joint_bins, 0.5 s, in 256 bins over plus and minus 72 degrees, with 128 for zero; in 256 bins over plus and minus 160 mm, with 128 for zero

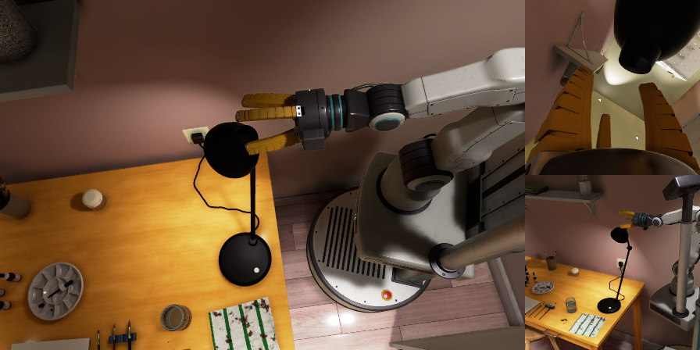R joints -15 -23 134 -15 -50, 447 104 1346, 96 25 -9, -23 61 -76, 76. Torso joints 507. Camera 304 413 1910, 14 -36 -92, -97 -23 -6

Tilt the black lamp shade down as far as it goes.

128 139 145 92 139 92 128
